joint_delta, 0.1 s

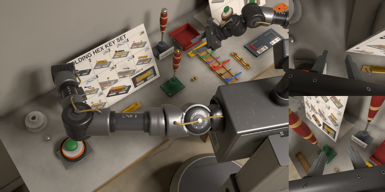R joints 83 16 -83 101 -47 -7 -91, 526 102 218, 14 74 -66, 98 -18 0, 55. L joints 123 86 -133 84 -79 3 -73, 362 683 109, 3 0 -100, 32 -95 1, 45. Torso joints 716. Camera -362 518 1359, 50 -10 -86, -19 -98 0

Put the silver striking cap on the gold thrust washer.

L459497492383529530459500
